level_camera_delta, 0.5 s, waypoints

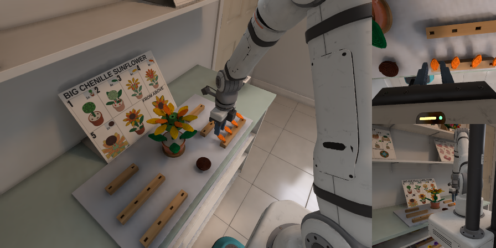R 142 556 522, 0 100 -1, 61 1 79, 26. Base. Camera 644, 1 71 70, 100 -2 0

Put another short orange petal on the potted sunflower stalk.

R500512499500499500500
